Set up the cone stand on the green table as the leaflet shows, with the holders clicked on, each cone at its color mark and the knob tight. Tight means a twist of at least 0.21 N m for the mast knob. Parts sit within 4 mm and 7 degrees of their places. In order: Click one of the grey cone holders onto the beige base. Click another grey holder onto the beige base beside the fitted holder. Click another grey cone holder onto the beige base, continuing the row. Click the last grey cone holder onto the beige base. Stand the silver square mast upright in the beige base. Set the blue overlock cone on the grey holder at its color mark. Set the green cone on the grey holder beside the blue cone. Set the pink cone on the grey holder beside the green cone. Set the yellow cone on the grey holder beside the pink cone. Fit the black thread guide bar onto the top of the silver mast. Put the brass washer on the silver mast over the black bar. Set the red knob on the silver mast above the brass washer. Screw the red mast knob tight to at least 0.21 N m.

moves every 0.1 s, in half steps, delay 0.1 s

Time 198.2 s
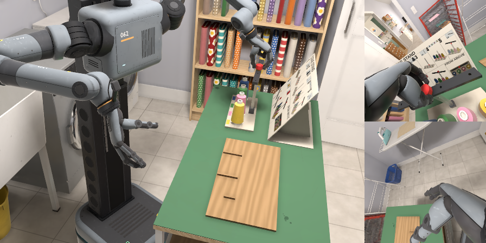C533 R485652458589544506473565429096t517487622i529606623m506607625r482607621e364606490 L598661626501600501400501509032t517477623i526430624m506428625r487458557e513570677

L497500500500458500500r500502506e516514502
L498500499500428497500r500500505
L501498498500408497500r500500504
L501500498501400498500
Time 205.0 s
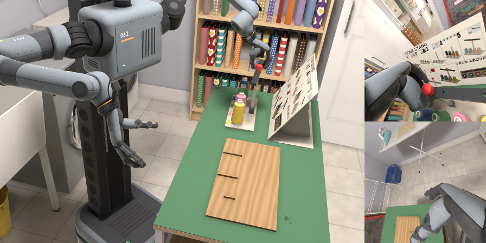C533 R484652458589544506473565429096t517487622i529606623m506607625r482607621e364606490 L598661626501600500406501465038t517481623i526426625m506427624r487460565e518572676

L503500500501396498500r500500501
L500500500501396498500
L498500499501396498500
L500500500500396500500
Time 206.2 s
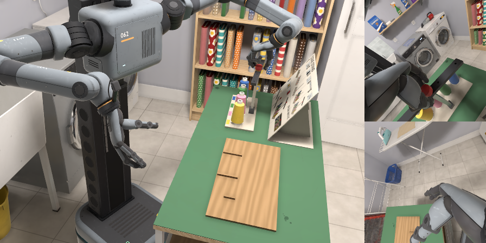C533 R485652458589544506473565429096t517487622i529606623m506607625r482607621e364606490 L598661626501600501590499457038t517481623i526426625m506426624r487460567e553589659

L499500502498398499500
L499500502498398499500
L499500502498398499500
L499500502498396499500
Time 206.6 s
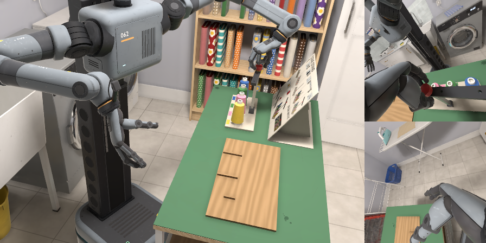C533 R485652458589544506473565429096t517487622i529606623m506607625r482607621e364606490 L598661626501600501595498532038t517481623i526426625m506426624r487460567e550589662

L499500502497396498500
L500500500497398498500
L498500499498398499500
L498500499498408499500t500496500i500505499m500503500
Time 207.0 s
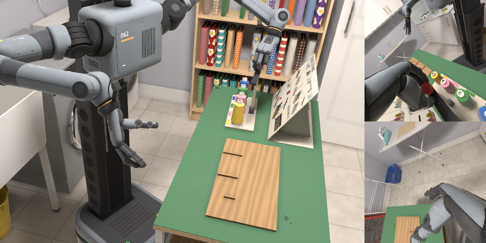C533 R485652458589544506473565429096t517487622i529606623m506607625r482607621e364606490 L599661626501600501545499589038t517481623i526426625m506426624r487460567e539582669

L497500500498440496500t500491500i499506499m500509500
L497500500498470496500t499490500i500505500m500504500
Lt499496500i500504500m500504500
L501502498498498499500t500501500i500501500m500501500
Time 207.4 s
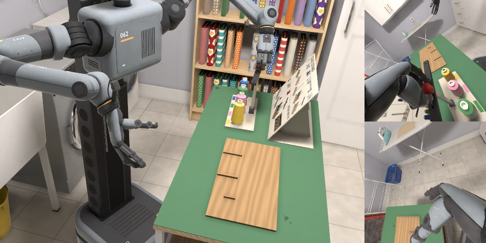C533 R484652458589544506473565429096t517487622i529606623m506607625r482607621e364606490 L598661626502600500507500600026t516474624i526431625m506432624r487460567e529575672

Lt502494498i500504499m500504499r500500498
Lt502486496i500506498m500506498r500500497
L499500502501514498500t502483495i499507498m500507497
L499500502501552498500t502483496i499509498m500508498r500500497
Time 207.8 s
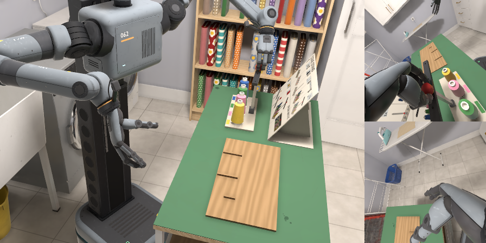C533 R485652458589544506473565429096t517487622i529606623m506607625r482607621e364606490 L599661626502600500508500600023t517473623i525432624m506434624r487460564e529575673

L500500500501586498500r500500497
L503500500503600500500m500507498r500500497
L502500501503604500500r500500497
L499500502503606500500
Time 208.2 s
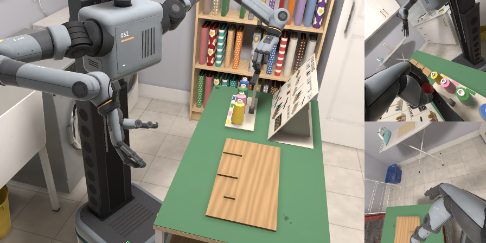C533 R485652458589544506473565429096t517487622i529606623m506607625r482607621e364606490 L599661626503600499565498576022t518472623i525432624m506435624r487460561e539581669

L499498502504604501500t500485495r500499497
L500498500506604499500
L500500500504604498500
L500498500503604500500r500499499e526506474
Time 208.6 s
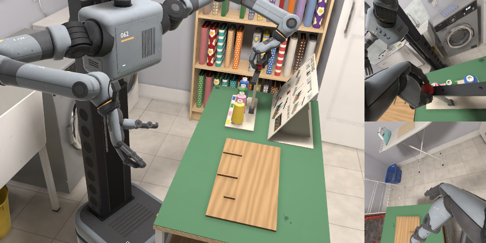C533 R485652458589544506473565429096t517487622i529606623m506607625r482607621e364606490 L598661626503600499600497508023t517472623i525432624m506435624r487459558e549589663

L500498500503604500500
L501498498504604498500
L498498499504606498500
L498498499504606498500
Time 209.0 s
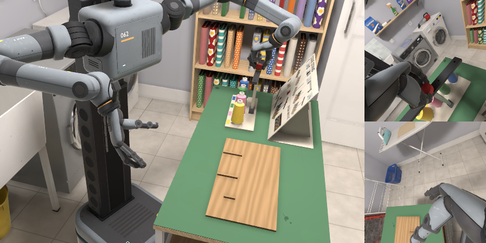C533 R485652458589544506473565429096t517487622i529606623m506607625r482607621e364606490 L598661626502600499577498436022t517472623i525432624m506435624r487458557e552590660

L498498499504604498500
L498498499503602500500
L498498499503602500500
L498498499501602498500
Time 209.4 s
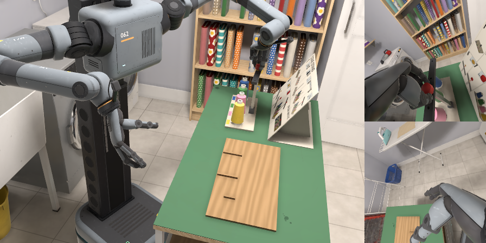C533 R485652458589544506473565429096t517487622i529606623m506607625r482607621e364606490 L598661626502600500509500400022t517472623i525432624m506435624r487458557e548586663

L498498499501602498500
L497498500503602500500e427464537
L500498500502602501500
L500498500502602501500
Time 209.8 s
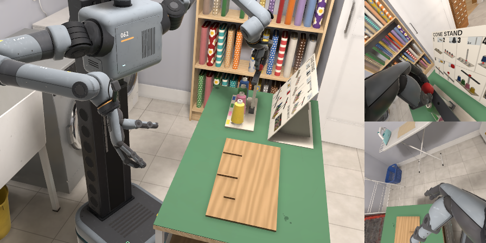C533 R485652458589544506473565429096t517487622i529606623m506607625r482607621e364606490 L598661625503600500437502422022t517472623i525432624m506435624r487458557e535578671

L499498502500602500500e409468525
L499500502499602502500
L500498500499592502500t500489497i500507498m500505498
L503498502500560500500t500497500i500502500m500501500
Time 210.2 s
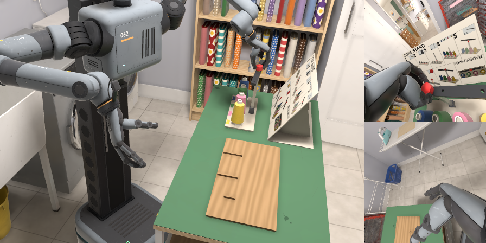C533 R484652458589544506473565429096t517487622i529606623m506607625r482607621e364606490 L597661626502600501401502488022t517472623i525432624m506435624r487458557e517571676

L506498502500530500500t500501500i500499500m500499500
Lt500501500i500498500m500498500
L500498500t500501500i500498500m500498500
L500498500498500499500t500502500i500498500m500497500
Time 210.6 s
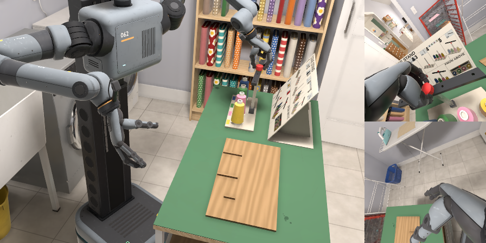C533 R485652458589544506473565429096t517487622i529606623m506607625r482607621e364606490 L598661626502600501400502509027t517475623i526430625m506433624r487458557e513569676

Lt500505500i500495500m500494500r500501502
Lm500494500r500501505
Li500498500r500501505
L498502499499480502500t500502500r500501506
